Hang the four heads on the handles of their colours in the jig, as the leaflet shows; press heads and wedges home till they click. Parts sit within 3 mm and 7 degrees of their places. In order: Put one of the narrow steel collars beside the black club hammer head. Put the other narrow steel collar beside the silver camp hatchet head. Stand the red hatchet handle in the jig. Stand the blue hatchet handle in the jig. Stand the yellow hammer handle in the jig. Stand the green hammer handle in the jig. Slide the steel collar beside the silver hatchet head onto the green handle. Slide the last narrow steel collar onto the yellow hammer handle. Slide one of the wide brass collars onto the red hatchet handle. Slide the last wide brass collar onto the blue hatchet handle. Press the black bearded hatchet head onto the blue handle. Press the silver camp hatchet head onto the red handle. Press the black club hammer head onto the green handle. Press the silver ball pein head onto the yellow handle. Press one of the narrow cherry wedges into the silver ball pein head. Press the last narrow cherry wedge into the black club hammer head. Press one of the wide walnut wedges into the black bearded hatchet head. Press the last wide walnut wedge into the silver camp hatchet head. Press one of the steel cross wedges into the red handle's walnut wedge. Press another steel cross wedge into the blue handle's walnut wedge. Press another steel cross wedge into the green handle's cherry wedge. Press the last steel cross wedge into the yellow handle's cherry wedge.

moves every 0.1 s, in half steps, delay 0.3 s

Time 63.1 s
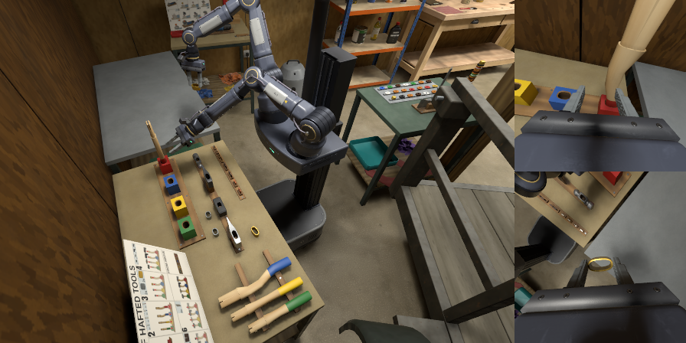C547 R414667555495599484405500532047e487576576 L389706474423549460449489585056e496627507

L563502404513486480500
L565504404513488480500e478432406
L565506404512490478500
L565508406512490478500
L565510408513492480500
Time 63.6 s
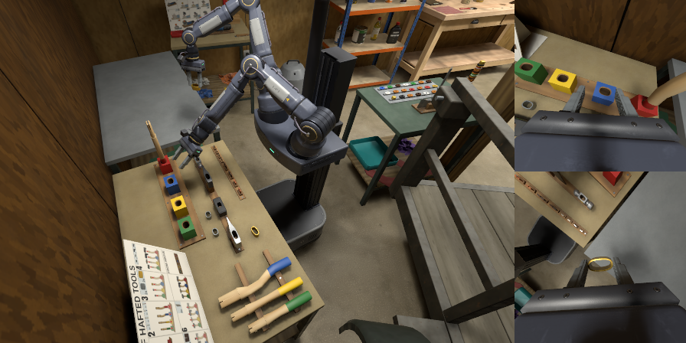C547 R414667555495599484405500532047e487576576 L405707448439567457436491577056e491609489

L568510409515496479500
L570512409515498479500
L570514411515498479500
L570518413514500477500
L568518413515502479500
